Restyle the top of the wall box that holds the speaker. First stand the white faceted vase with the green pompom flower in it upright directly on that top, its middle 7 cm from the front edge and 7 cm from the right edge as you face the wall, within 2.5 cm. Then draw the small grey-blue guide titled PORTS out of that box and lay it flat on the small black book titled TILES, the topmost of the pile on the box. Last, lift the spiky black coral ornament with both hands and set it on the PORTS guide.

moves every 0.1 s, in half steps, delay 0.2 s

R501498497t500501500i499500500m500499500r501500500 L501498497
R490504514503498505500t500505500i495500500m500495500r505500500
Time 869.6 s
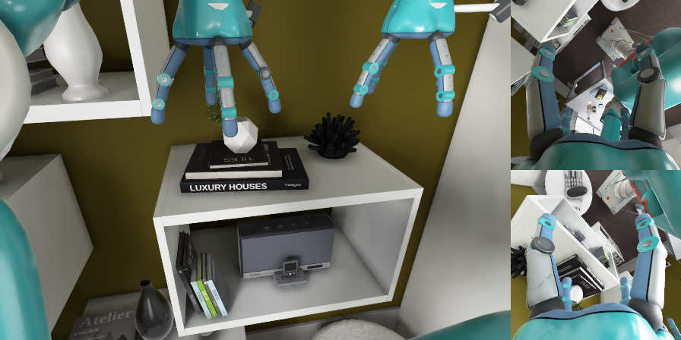C527 R549523353500600499404500473126t500427623i572500623m500572623r428500623e604506322 L486523339500600499596500527126t500573623i573500623m500427623r427500623e457506283

R473514539508494516500
R455524567513490525500t500504500i496500500m500496500r504500500
R441532585516488532500t500503500i496500500m500496500r504500500
R434534594518488536500i499500500m500499500r501500500
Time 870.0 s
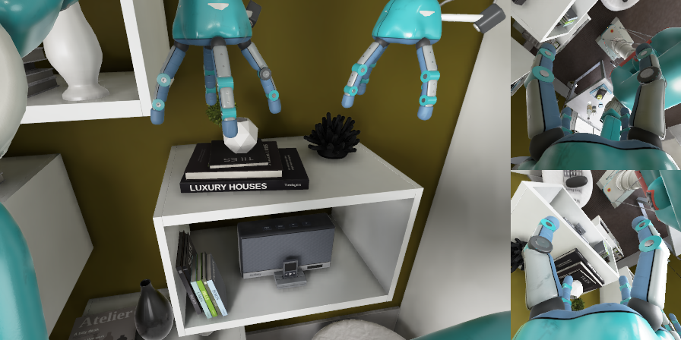C527 R544526361490599504405492468121t500433623i567500624m500567624r433500624e604507326 L486523339500600499596500527126t500573623i573500623m500427623r427500623e457506283

R433534593521488536500t500506502i490500502m500490502r510500502
R438530585520488535500t500501500i499500500m500499500r501500500
R445524573518490531500t500504501i492500501m500492501r508500501
R447522570516494528500t500511501i483500501m500483501r517500501
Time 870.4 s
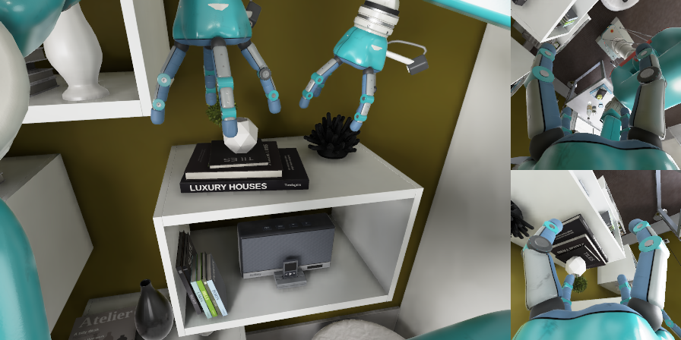C527 R529534381464592515413473458110t500437624i561500625m500561625r439500625e604513335 L486523339500600499596501527126t500573623i573500623m500427623r427500623e457506283

R448522567515494526500t500501500i499500500m500499500r501500500
R447520565515494526500t500495498i509500498m500509498r491500498
R447520565516496528500e486526530
R448518564516496528500
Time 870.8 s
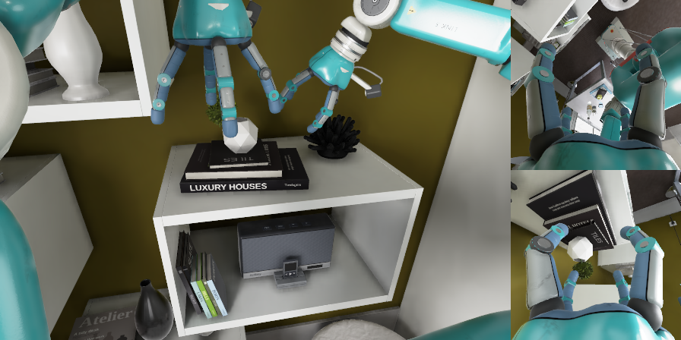C527 R517539396446581522422461450104t500440624i557500625m500557625r443500625e602519344 L486523339500600499596501527126t500573623i573500623m500427623r427500623e457506283

R450516563515496526500i503500499m500503499r497500499
R456514554514496522500
R467512540511498517500
R479506523506498510500
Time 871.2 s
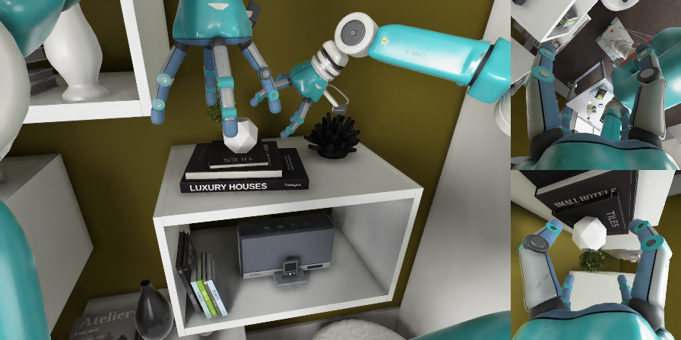C527 R506543410431567528432453444115t500436623i564500623m500564623r436500623e597526351 L486523339500600499596501527126t500573623i573500623m500427623r427500623e457506283

hold
R499496498501500502500
hold
hold
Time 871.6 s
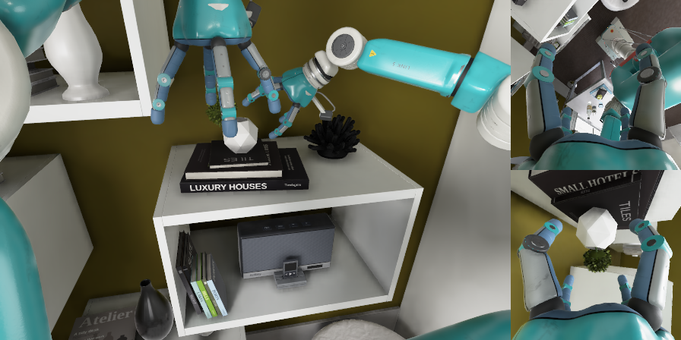C527 R503544413427562529435451442115t500436623i564500623m500564623r436500623e596528353 L486523339500600499596501527126t500573623i573500623m500427623r427500623e457506283

R488508500t500498500i502500500m500502500r498500500
R470526505
R459538510
R456538514
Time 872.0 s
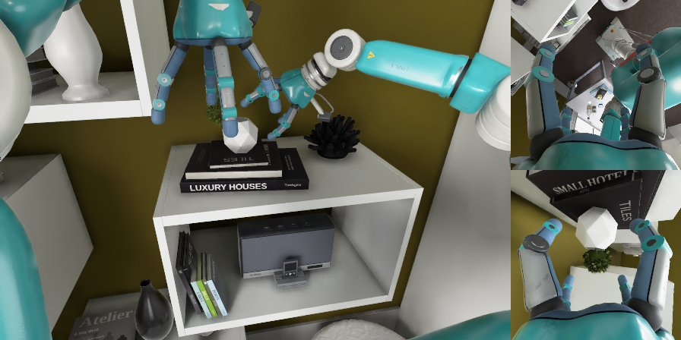C527 R500547414427562529435451442118t500434623i566500623m500566623r434500623e593530353 L486523339500600499596501527126t500573623i573500623m500427623r427500623e457506283

R459532514
R464530514
R469524511
R475518506t500501500i499500500m500499500r501500500
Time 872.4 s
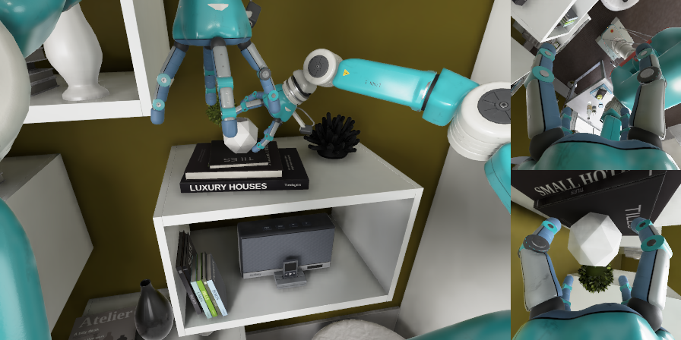C527 R491555417427562529435451442119t500434623i566500623m500566623r434500623e585535356 L486523339500600499596501527126t500573623i573500623m500427623r427500623e457506283

R485510503t500507500i494500500m500494500r506500500
R496504500t500506500
R502502499i495500500m500495500r505500500
R502502499i495500500m500495500r505500500
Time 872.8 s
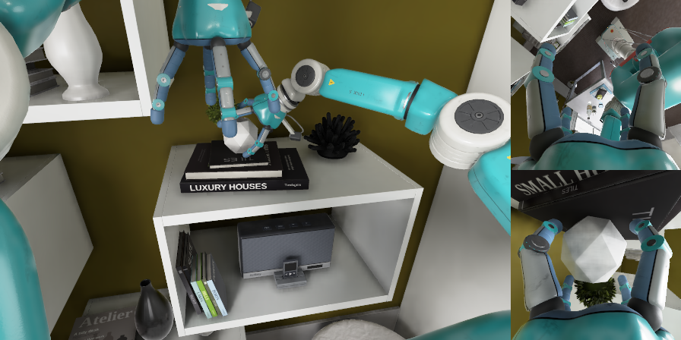C527 R487558418427562529435451442109t500439623i562500623m500562623r438500623e581538357 L486523339500600499596501527126t500573623i573500623m500427623r427500623e457506283

R501502497t500501500i495500500m500495500r505500500
R501502497t500502500i495500500m500495500r505500500
R501502497t500503500i494500500m500494500r505500500
R502502499t500504500i494500500m500494500r506500500
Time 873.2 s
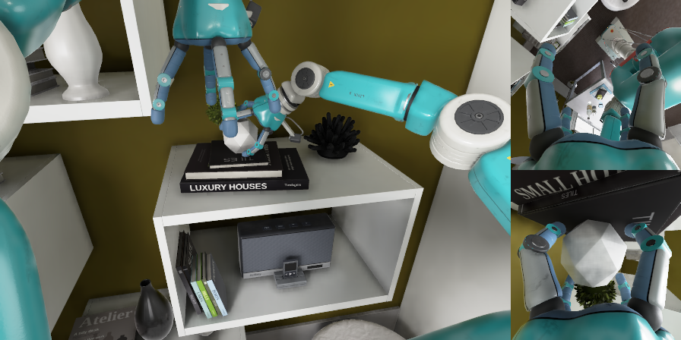C527 R487559418427562529435451442103t500441623i557500623m500557623r443500623e581538357 L486523339500600499596501527126t500573623i573500623m500427623r427500623e457506283

R502502499t500504500i494500500m500494500r506500500
R501502497t500504500i495500500m500495500r506500500
Rt500504500i495500500m500495500r506500500
R501500497t500504500i495500500m500495500r501500500
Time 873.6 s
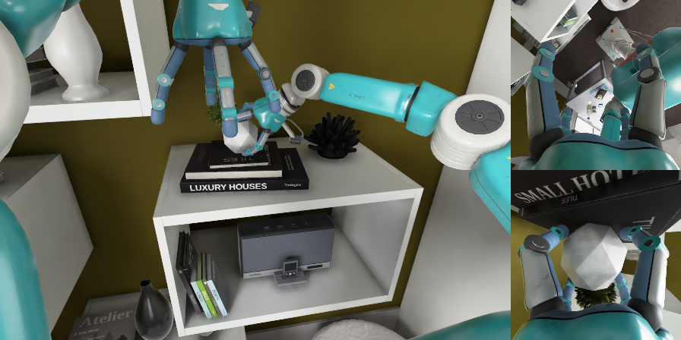C527 R487560419427562529435451442091t500446623i550500623m500550623r450500623e582538357 L486523339500600499596501527126t500573623i573500623m500427623r427500623e457506283

Rt500504500i495500500m500495500
Rt500504500i495500500m500499500
Rt500499500i495500500
Rt500506500i491500499m500490499r511500500
Rt500516499i478500496m500476496r525500497
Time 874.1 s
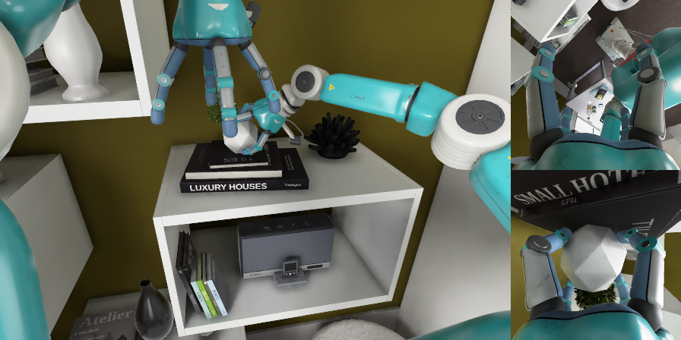C527 R487560418427562529435451442085t500449623i545500623m500548623r449500623e582538357 L486523339500600499596501527126t500573623i573500623m500427623r427500623e457506283

R514488496500498500500t500525496i466500490m500465491r537500492
R536472493500496500500t500525496i465500489m500464490r538500491
R556460490500494500500r537500491
R563458488500494500500
R574466486500492500500
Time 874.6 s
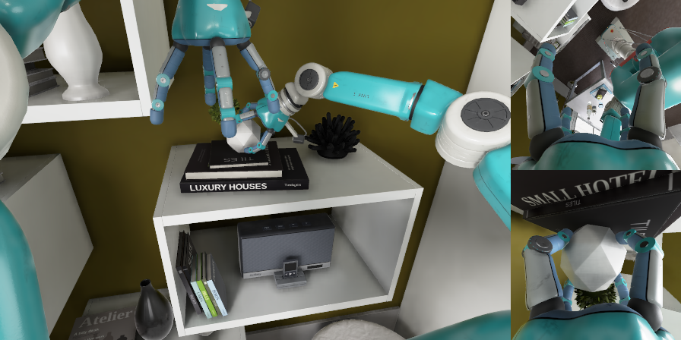C527 R492557418427562528436451441080t500451623i543500623m500545623r451500623e588536357 L485523339500600499596500527126t500573623i573500623m500427623r427500623e457506283

R587478484500488500500
R600494486500486500500
R609502485500484500500
R611506484500482500500
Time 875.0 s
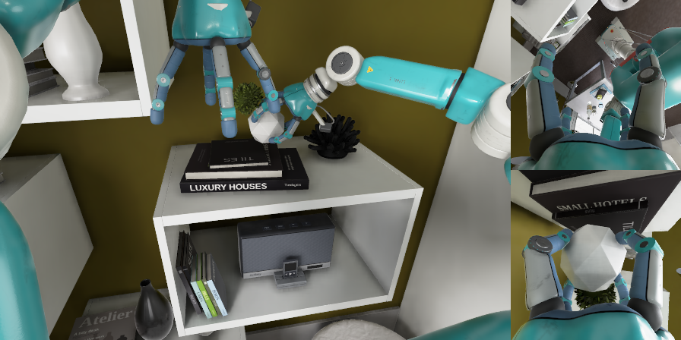C527 R506552416426563524439451437080t500451623i543500623m500545623r451500623e600533357 L485523339500600499596500527126t500573623i573500623m500427623r427500623e457506283

R610508482500482500500
R610508482500484500500
R612506483500484500500
R612506483499482498500
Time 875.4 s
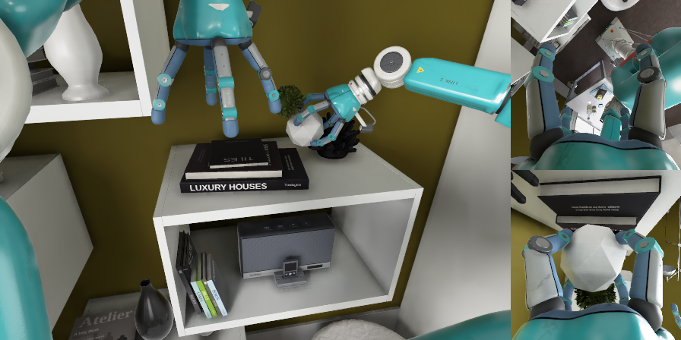C527 R533554412423562513449451429080t500451623i543500623m500545623r451500623e627538355 L486523339500600499596500527126t500573623i573500623m500427623r427500623e457506283

R611506484499482498500e563520476
R610508482500482500500e558518475
R610508482498484501500
R592518484499486498500
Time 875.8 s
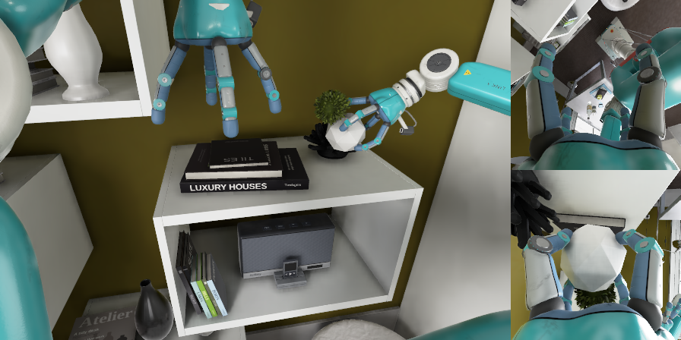C527 R557556409422562503458451423080t500451623i543500623m500545623r451500623e641543350 L486523339500600499596501527126t500573623i573500623m500427623r427500623e457506283

R565534490500490500500
R534548495500494500500
R512556497
R503552498
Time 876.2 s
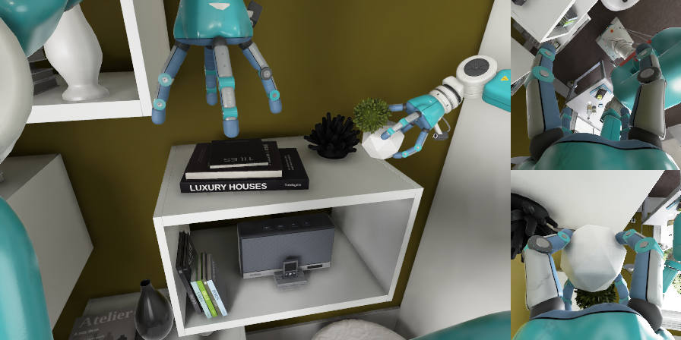C527 R574562406422562496465451420080t500451623i543500623m500545623r451500623e649548346 L486523339500600499596501527126t500573623i573500623m500427623r427500623e457506283

R501540497
R501526497
R501520497
R500512500
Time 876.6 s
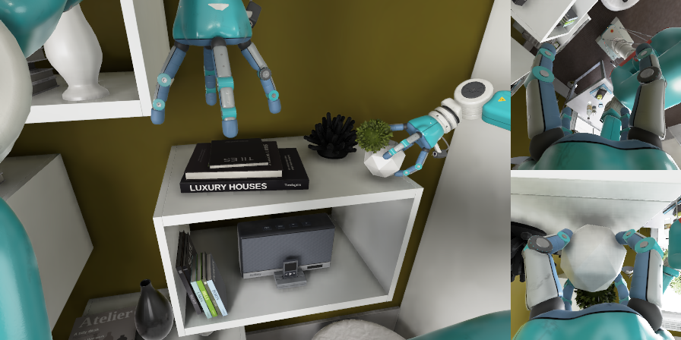C527 R575572406422562496465451420080t500451623i543500623m500545623r451500623e652551346 L486523339500600499596501527126t500573623i573500623m500427623r427500623e457506283

hold
hold
hold
Rt500517498i475500494m501474495r527500496
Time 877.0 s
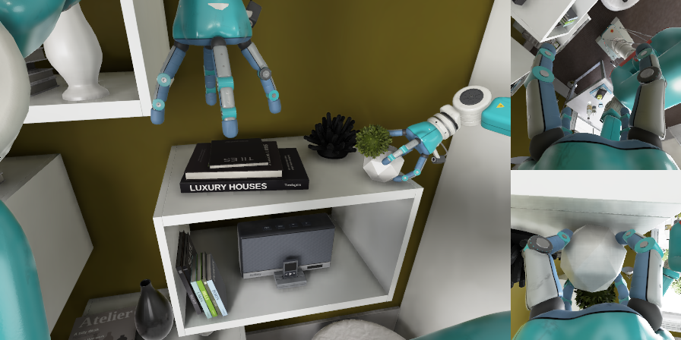C527 R575574406421562496466451420080t500452623i543500623m500545623r451500623e652552346 L486523339500600499596501527126t500573623i573500623m500427623r427500623e457506283

R499500498t500505500i492500500m500492500r508500500
Rt500499500i501500500m500501500r499500500
R499498498t500498500i502500500m500502500r498500500
R499494498t500497500i503500500m500503500r497500500
R499492498t500496500i505500500m500504500r497500500
R499490498t500488500i516500500m500514500r488500500
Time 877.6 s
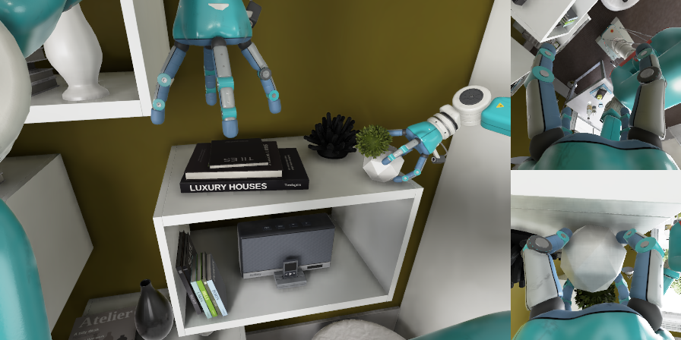C527 R575574406422562496465451420085t500449623i545500623m500548623r448500623e652551346 L486523339500600499596501527126t500573623i573500623m500427623r427500623e457506283

R503488498t500481500i523500500m500521500r481500500
R513482499i520500500m500519500r483500500
R528476499t500492500i516500498m500512499
R545464500t500496500i512500498
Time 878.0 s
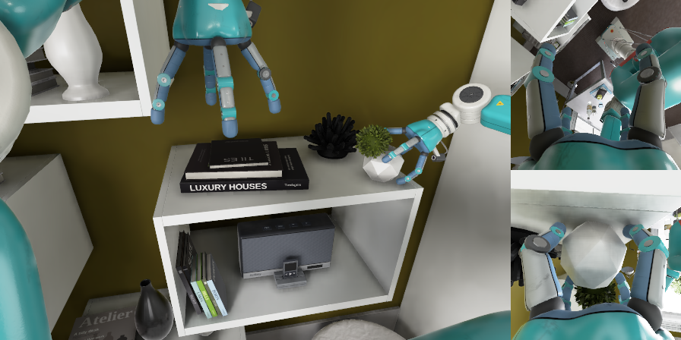C527 R575573406422562496465451420110t500437624i558500624m500560624r437500624e652551346 L486523339500600499596501527126t500573623i573500623m500427623r427500623e457506283

R558452498i504500499m500502500
R563448488499496503500t500499500i499500500
R559452469499492506500
R530480431499484513500
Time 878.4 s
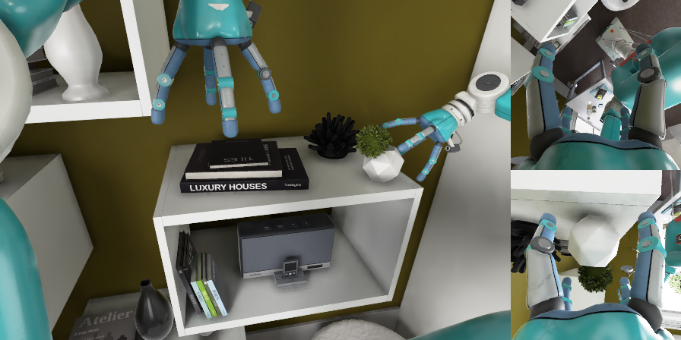C527 R585565406422562496466451420126t500427623i575500623m500573623r427500623e654550343 L486523339500600499596501527126t500573623i573500623m500427623r427500623e457506283

R495510396497478518500e552512440
R474528379497474521500
R466534377495474522500
R454548384488480522500
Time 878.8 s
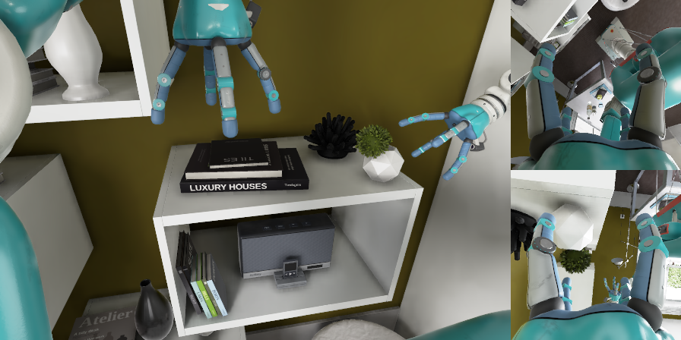C527 R589562390417554485481447417126t500427623i573500623m500573623r427500623e663552332 L486523339500600499596501527126t500573623i573500623m500427623r427500623e457506283

R442558399481488522500
R427572423470500517500
R414580448460510511500
R405586471452518507500
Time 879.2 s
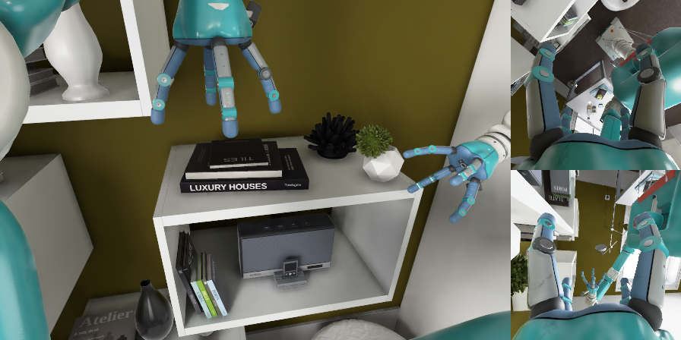C527 R578573366412537470500437422126t500427623i573500623m500573623r427500623e669557325 L486523339500600499596501527126t500573623i573500623m500427623r427500623e457506283

R403590486447522503500
R402592492446526501500e460522575
R402590492446526501500
R403590489447526503500
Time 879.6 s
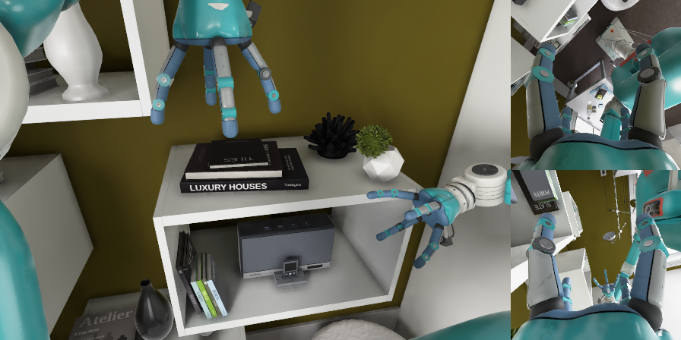C527 R558592361407522471495413450126t500427623i573500623m500573623r427500623e663561337 L486523339500600499596501527126t500573623i573500623m500427623r427500623e457506283

R404590490447526503500
R402590492446528501500
R403586493445528500500
R410574496446528497500
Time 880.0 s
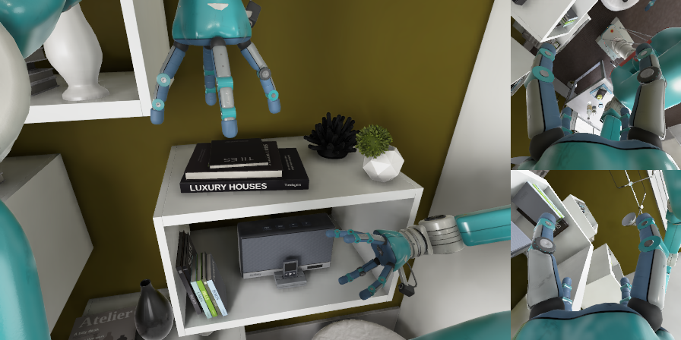C527 R539609359403513481490402485126t500427623i573500623m500573623r427500623e655572350 L486523339500600499596501527126t500573623i573500623m500427623r427500623e458506283

R415562500445528492500
R425544505446526490500
R435530510446524487500
R446518516449522483500e436594477
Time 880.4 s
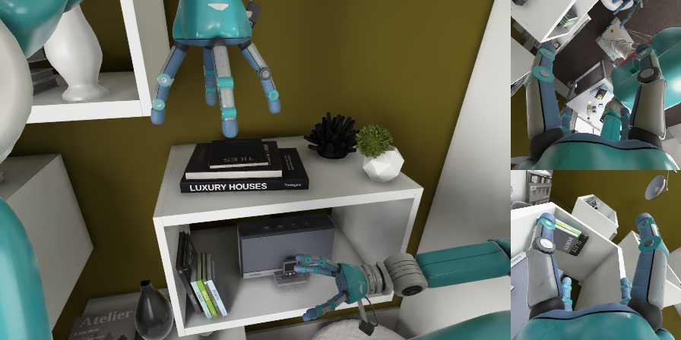C527 R517627358401512497488406533126t500427623i573500623m500573623r427500623e641616354 L486523339500600499596501527126t500573623i573500623m500427623r427500623e458506283

R450510518449522480500e432562491
R453506519449522480500
R453504519449520480500
R453502519449520480500
